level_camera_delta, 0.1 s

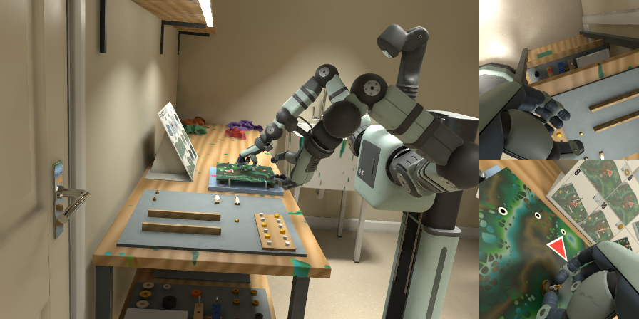R 66 449 1616, 0 100 0, -98 0 20, 7, tips 15 25 91, 15 50 92, 5 38 53, -8 36 47. L 101 232 873, -61 24 76, -15 -97 19, 25, tips 12 -21 105, 18 -58 106, 4 -58 106, -10 -58 102. Base. Camera 500, 2 24 97, 100 -9 0

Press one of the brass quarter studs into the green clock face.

R499501500500549500493t501509496i501492497m500500500r500500500 L500500500500500500501t500500500i500500500m500500500 B500500500
